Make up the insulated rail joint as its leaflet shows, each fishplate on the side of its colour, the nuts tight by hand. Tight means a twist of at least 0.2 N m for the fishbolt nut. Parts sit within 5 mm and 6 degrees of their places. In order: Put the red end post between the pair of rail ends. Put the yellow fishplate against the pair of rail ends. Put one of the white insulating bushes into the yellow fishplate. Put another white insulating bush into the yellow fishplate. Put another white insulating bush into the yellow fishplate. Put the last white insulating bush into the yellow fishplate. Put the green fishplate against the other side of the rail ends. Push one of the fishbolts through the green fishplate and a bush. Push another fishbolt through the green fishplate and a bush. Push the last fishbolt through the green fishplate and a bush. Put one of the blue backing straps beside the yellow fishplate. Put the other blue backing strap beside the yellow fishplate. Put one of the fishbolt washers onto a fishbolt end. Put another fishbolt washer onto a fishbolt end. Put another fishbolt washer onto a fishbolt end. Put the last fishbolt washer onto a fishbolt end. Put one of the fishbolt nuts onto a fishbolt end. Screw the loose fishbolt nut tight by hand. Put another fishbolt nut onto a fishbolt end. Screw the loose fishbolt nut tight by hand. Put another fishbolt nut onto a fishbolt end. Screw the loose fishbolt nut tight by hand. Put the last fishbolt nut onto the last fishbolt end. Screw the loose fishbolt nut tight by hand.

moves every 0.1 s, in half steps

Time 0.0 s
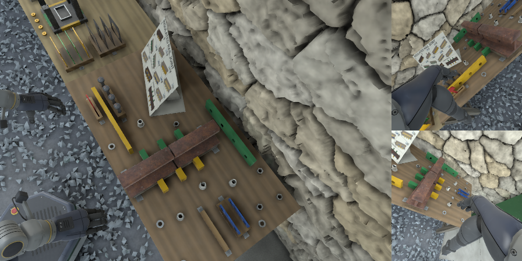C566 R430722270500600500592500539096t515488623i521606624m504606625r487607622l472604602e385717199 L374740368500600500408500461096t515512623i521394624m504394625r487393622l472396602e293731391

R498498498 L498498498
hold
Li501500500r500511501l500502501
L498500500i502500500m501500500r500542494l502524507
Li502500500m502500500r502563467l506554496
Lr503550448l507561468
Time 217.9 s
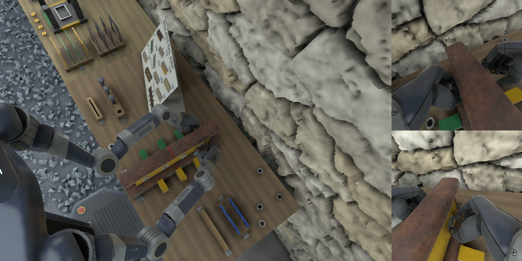C566 R530797362461571558583500555010t515529624i515565625m506544574r490540566l478539560e480756255 L519797378520593470417500445002t515464624i516439626m506455563r490457556l478458550e431748326

hold
Ri499500500 Lt503479492i504524490
Lt499500500i500501500
Lt500501500i500498500
Lt500502499i500497500
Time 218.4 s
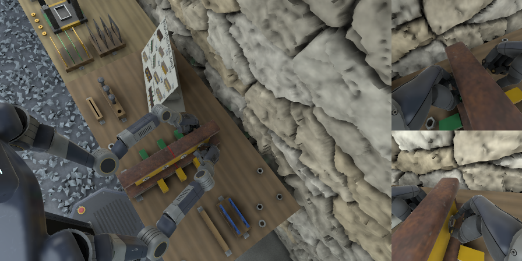C566 R530797362461571558583500555010t515529624i515565625m506544574r490540566l478539560e480756255 L519797378520593470417500445005t514466624i516438626m506455563r490457556l478458550e431748326

Lt501502499i500497499
Lt501509500i500493500m500500502r500501502l500501501
Lt500513501i499489500m500500504r500503503l501502505
Li500493500m500500506r500502506l500502504
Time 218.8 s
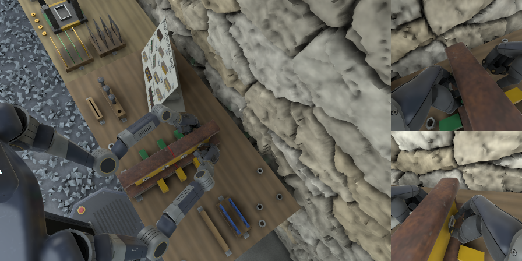C566 R530797362461571559583500555010t515529624i515565625m506544574r490540566l478539560e480756255 L519797378520593470417500445017t515474624i515429626m506455565r490459558l478459552e431748326

Li500497500m500500506r500501504l501502506
Lm500500505
Lm500501505r500500502l501500504
Lr500500502l500500502
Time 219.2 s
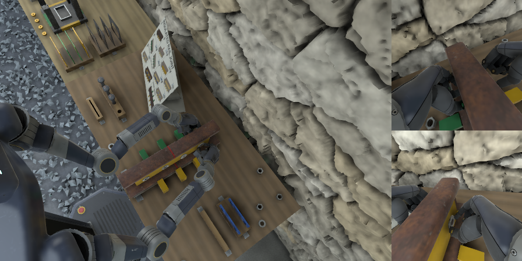C566 R530797362461571558583500555010t515529624i515565625m506544574r490540566l478539560e480756255 L519797378520593470417500445024t515480625i515426626m506456571r490460562l479461558e431748326

L494500505r500500502
L489500513496500498500r500500502e507494509
L486498519493500495500r500500502e507494513
L484498524493500495500r500500502
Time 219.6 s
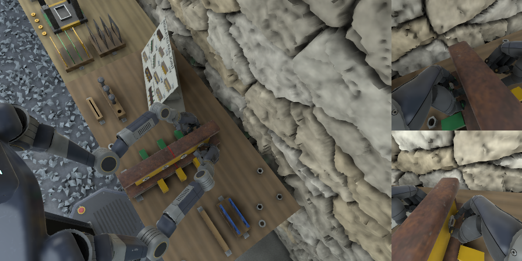C566 R530797362461571558583500555010t515529624i515565625m506544574r490540566l478539560e480756255 L517797380521592468417500445024t515480625i515426626m506456574r490460565l478461559e431748327

L484500524493500495500
Ri500500499 L484500522493500495500
L487498515496498496500
L493498507
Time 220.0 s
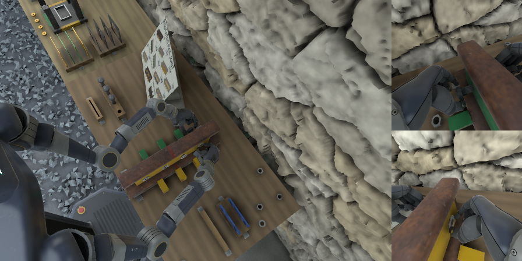C566 R530797362461571558583500555010t515529624i515565625m506544574r490540566l478539560e480756255 L515797385524590464417500445024t515480625i515426626m506456574r490460566l478461559e431748330

hold
Rt501505499i501498500
Rt501512497i501491498m500500497r500500497l501500498
Rt502518494i503485495
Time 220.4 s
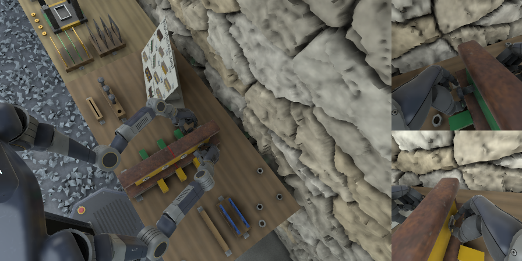C566 R530797362461571559583500555006t515532624i515563625m506544573r490540565l479539559e480756255 L515797385525590464417500444024t515480625i515426626m506456574r490460566l478461559e431748330

Rt502514496i502487496m500500497r500500497l501500497 Lt501495500i500505500
Rt501509497i501491497m500500497r500500497 Lt501494500i500506500
Rt501508498i501492498m500500497r500500497l501500498 Li499506500
Rt501503499i500498499m500500497r500500497l501500498 Lt500495500i500506500
